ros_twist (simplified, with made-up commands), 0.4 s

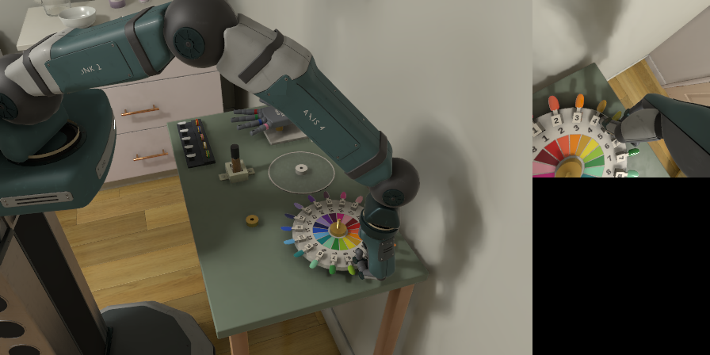R 603 -165 841, -30 59 -75, 23 -72 -65, 0, tips 50 47 117, 21 47 121, 5 33 82. Base. Camera 374 -697 1517, 9 76 -64, 99 -13 -2

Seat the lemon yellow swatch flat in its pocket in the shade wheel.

twist: {linear: {x: 0.000, y: 0.000, z: -0.005}, angular: {x: 0.00, y: 0.00, z: 0.00}}
gripper: {position: 0.000}
thumb: {thumb_x: 0.000, thumb_y: 0.000, thumb_z: 0.000}
index: {index_x: 0.000, index_y: 0.002, index_z: 0.000}
middle: {middle_x: 0.000, middle_y: 0.000, middle_z: 0.000}
cmd_vel: {linear: {x: 0.000, y: 0.000}, angular: {z: 0.000}}
